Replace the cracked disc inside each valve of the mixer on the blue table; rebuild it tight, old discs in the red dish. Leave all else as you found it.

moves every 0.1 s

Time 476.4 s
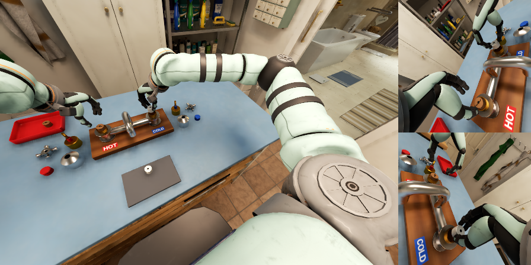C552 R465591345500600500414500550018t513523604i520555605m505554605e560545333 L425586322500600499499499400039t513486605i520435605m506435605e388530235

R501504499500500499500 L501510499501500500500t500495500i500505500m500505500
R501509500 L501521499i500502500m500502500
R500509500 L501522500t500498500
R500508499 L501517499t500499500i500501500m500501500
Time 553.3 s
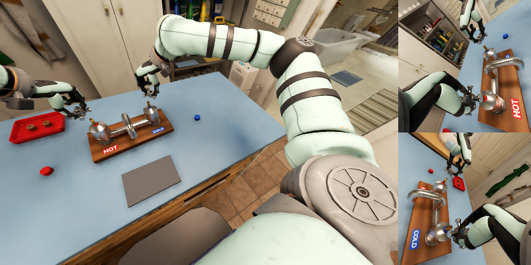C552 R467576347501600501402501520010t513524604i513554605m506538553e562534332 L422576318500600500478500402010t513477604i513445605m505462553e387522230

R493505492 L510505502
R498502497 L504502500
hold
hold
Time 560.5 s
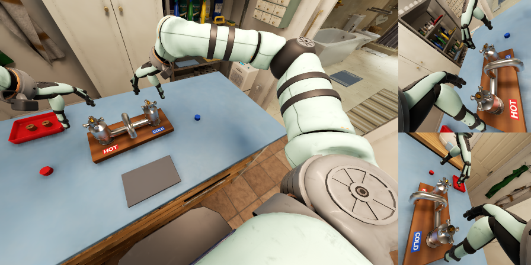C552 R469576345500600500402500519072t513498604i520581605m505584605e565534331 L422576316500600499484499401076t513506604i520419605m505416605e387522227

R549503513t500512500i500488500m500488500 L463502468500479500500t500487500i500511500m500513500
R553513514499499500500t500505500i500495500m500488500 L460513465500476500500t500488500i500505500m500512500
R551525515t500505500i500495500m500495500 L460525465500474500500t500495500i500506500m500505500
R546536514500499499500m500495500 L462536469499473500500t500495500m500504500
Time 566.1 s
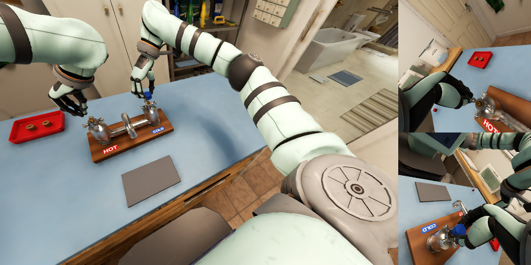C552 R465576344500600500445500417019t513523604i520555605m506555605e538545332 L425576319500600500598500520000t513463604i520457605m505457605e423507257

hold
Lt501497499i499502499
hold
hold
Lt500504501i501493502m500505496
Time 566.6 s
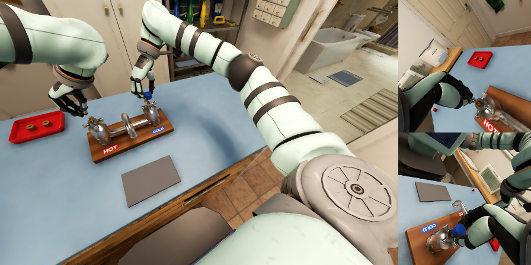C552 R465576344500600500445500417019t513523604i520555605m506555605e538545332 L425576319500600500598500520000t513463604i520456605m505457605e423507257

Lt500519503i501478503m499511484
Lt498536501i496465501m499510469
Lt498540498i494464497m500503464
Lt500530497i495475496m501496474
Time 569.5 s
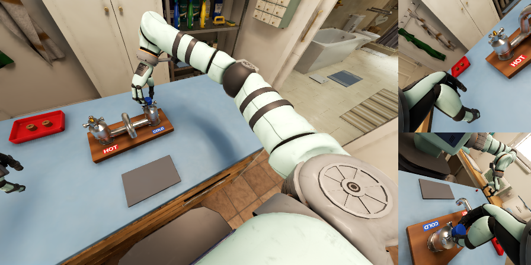C552 R464582344501600500449500414019t514523605i520554605m506554605e536550331 L408585274500600500564500423030t512491604i513433605m505463562e383520191

L490505475500517500500t500497500i500503500m499500500e511496459
Rt502516495m499495498 L494503483499513500500t500501500i500497500m500500501e508502470
L494504483499512500500i500498500e505516471
L494504482499512500500e504527470
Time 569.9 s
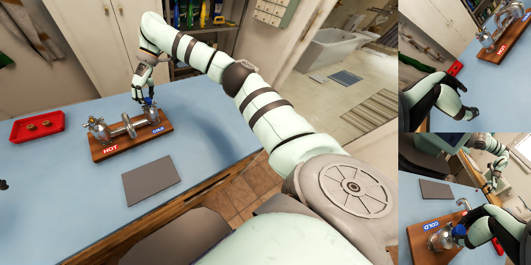C552 R464582344500600500449500414019t514523604i520554605m505554605e535550331 L403588262500600501538501408026t513488604i513434605m505463563e386524173

L494504481499512500500e506530470
L490507472499519500500e515538459
L485511459499528500500e528537448
L481513450500534500500e534523453
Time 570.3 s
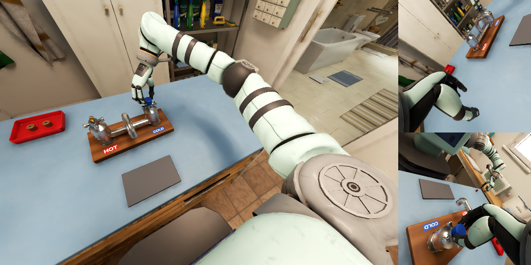C552 R464582344501600500449500414019t514523604i520554605m505554605e536550331 L398592250501600500509500400027t513488604i513434605m505463563e394540153

L479513447500536501500e530507467
L480511452500534501500e520496480
L484510458499530500500e509492493
L488508468499524500500e502490499
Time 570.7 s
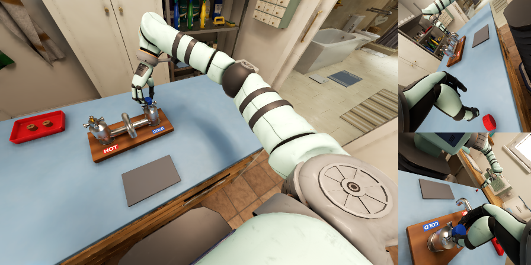C552 R464582344501600500449500414019t514523604i520554605m505554604e535550332 L389598229500600501460501408027t513488604i513434605m505463563e405542142

L492505479499516500500e498489502
L496502489499509500500e496491504
L500500495
hold
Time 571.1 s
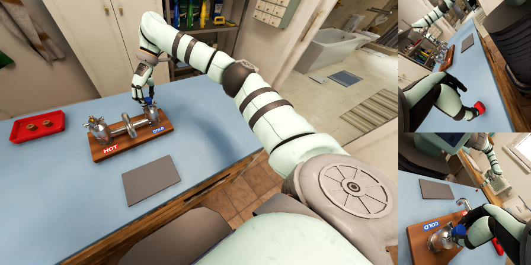C552 R464582344501600500449500414019t514523604i520554605m505554604e535550332 L387600223500600501446501416027t513488604i513434605m505463563e405539142

Rt500515496
hold
L501501499504501507500t500499500i500501500e506499495
L503507498512501518500e521499484
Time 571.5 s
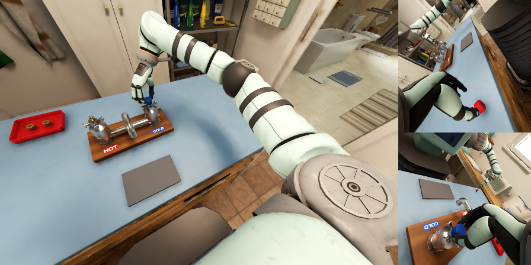C552 R464582344501600500449500414019t514522605i520554605m505554604e536550332 L387600223496600503446500416027t513488604i513434605m505463563e407539141

L505510497517501526500e532497478
L506510497519501528500e530482484
L505509497517501525500e519471495
L503507498513500520500e509476501
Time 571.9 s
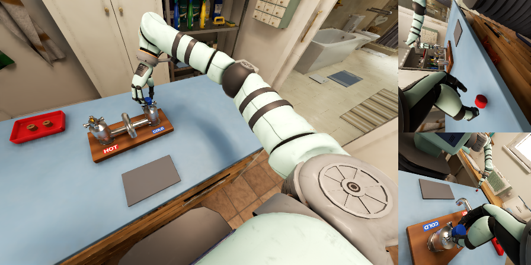C552 R464582344501600500449500414019t514522605i520554605m505554604e535550332 L387605223459587528444501417026t513488605i513435605m505463563e419532135

L501505499510500516500e503488502
L500505499508500513500e500496501
L499509499505500510500e496505500
L496518501e489517501
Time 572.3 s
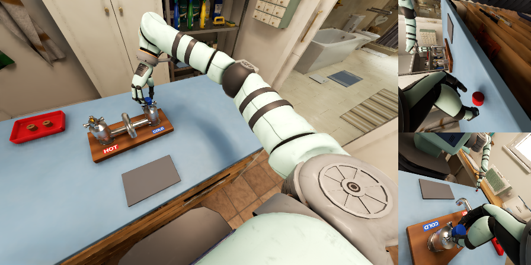C552 R464582344501600500449500414019t514522605i520554605m505554604e535550332 L387608223443573537445500417026t513488605i513435605m505463563e419530135

L495519503
Rt500516496m501495499 L498509502
hold
hold
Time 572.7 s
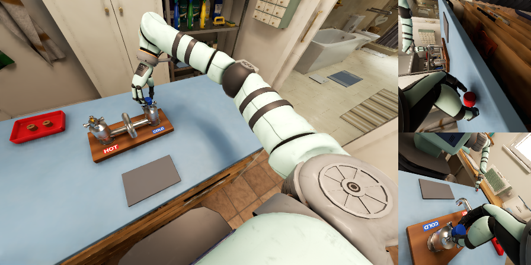C552 R464582344501600500449500414019t514522605i520554605m506554605e535550332 L386614224443573538444499417026t513488605i513435605m505463563e417535135

hold
Lt500495500i500505500
hold
Lt500495500i500505500
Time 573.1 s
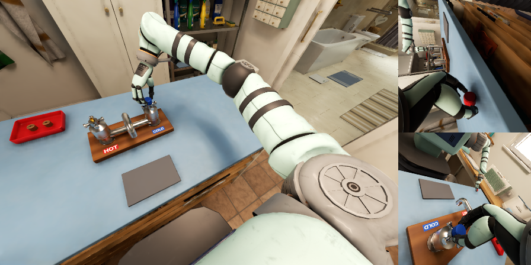C552 R464582344501600500449500414019t514522605i520554605m506554605e535550332 L386614224443573538444499417020t513484605i513439605m505463563e416535135

Lt500496500i500505500
Lt500496500i500505500
Lt500496500i500505500
Lt500496500i500505500
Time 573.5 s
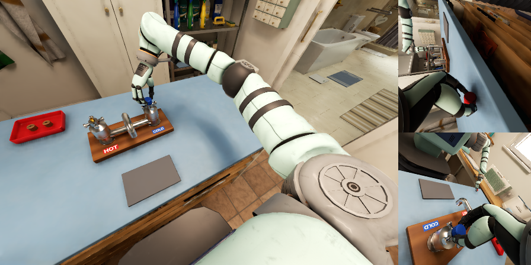C552 R464582344501600500449500414019t514522605i520554605m506554605e535550332 L386614224443573538444499417014t513480605i513444605m505463563e416535135

Lt500495500i500505500
Lt500497499i500504499m500500499
Lt500490497i501510496m500500498
Lt501483495i502517494m500500497
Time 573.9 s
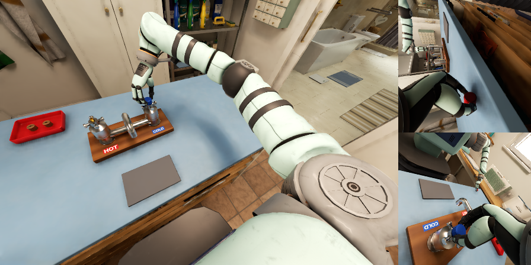C552 R464582344501600500449500414019t514522605i520554605m506554605e535550332 L386614224443573538444499417012t513479604i513446605m505463562e416535135

Lt502481494i503517494
L500495500t502481494i503517494m500500497
L499487502
L499480508499499496500m500500497
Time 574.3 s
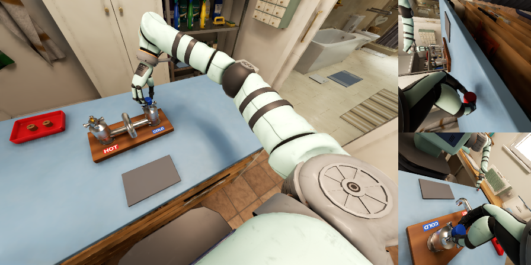C552 R464582344501600500449500414019t514522605i520554605m506554605e535550332 L385610225443573537445500417011t513478604i513446605m505463558e417533136

L501479520498495488500i503518494
L502480530497492483500
L503480534496492481500m500500497
L503483535496491478500
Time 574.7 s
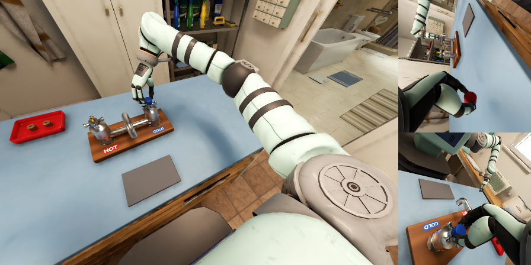C552 R464582344501600500449500414019t513522605i520554605m506554605e535550332 L386603237462589527455508411010t513477604i515446605m505463555e405519149

L502490537495489473500
L501496539494487469500m500499498
L501498540494487467500
L502497540494487467500
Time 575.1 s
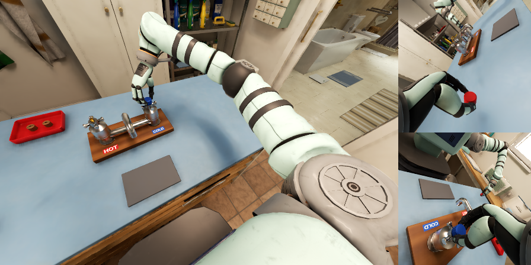C552 R464582344501600500449500414019t513523605i520554605m506554605e535550331 L388602254505599513479514403011t513477604i515446605m505462553e393518167

L501497538494486467500
L498498536494485468500e474572506
L497500535494485468500
L501504535494487471500
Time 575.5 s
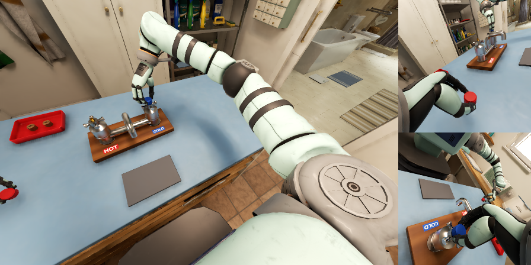C552 R464582344501600500449501414019t513522605i520554605m506554605e536550332 L389602271550586510506508400011t513477604i515446605m505462553e382545172

L503511531495491478500
L503517527497493484500t503482495
L503519526497493486500
L502520520498494489500
